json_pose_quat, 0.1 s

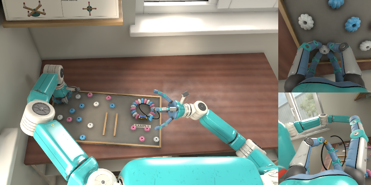R 389 74 199, -18 92 35, 39 40 -83, 6, tips 0 -9 123, 75 0 122, 0 10 123, -75 0 122. L 556 506 21, 1 0 -100, -82 -57 -1, 21, tips 0 17 124, 18 0 124, 0 -17 124, -17 0 123. Base. Camera -138 196 1080, 57 -5 -82, -3 -100 4
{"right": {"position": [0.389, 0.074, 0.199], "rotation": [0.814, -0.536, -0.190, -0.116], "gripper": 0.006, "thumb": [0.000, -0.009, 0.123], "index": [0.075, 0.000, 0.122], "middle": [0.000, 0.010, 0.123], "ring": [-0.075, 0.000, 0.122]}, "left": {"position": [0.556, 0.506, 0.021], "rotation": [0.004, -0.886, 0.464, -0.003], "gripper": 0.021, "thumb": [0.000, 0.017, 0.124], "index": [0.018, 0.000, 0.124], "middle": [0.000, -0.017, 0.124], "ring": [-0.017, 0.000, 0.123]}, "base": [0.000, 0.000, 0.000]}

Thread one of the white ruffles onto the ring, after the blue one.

{"right": {"position": [0.389, 0.074, 0.200], "gripper": 0.000, "thumb": [0.000, -0.003, 0.119], "middle": [0.000, 0.001, 0.118]}, "left": {"position": [0.554, 0.503, 0.042], "rotation": [-0.003, -0.886, 0.464, -0.003], "gripper": 0.006, "thumb": [0.000, 0.014, 0.121], "index": [0.010, 0.000, 0.120], "middle": [0.000, -0.009, 0.120], "ring": [-0.011, 0.000, 0.120]}}
